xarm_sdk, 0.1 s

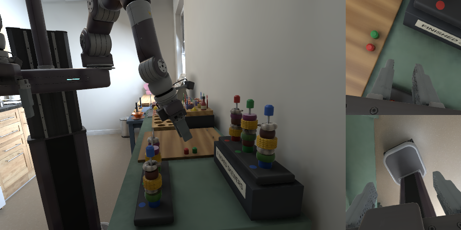R 309 -114 231, 0 0 -100, -26 -97 0, 94. L 472 324 120, 12 38 -92, 95 -30 0, 32. Base. Camera 921 -23 317, -81 55 -23, 57 82 -4
right.set_servo_cartesian([309.2, -114.2, 230.6, -179.9, 0.0, -14.9])
right.set_gripper_position(850)
left.set_servo_cartesian([472.0, 323.8, 119.7, -179.8, -23.4, 72.3])
left.set_gripper_position(286)
base.move(0.0, 0.0, 0.0)

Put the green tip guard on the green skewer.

right.set_servo_cartesian([309.4, -114.0, 230.5, -180.0, 0.0, -14.9])
left.set_servo_cartesian([446.0, 366.0, 95.9, -179.7, -23.4, 71.8])
base.move(0.1, -0.1, 0.0)
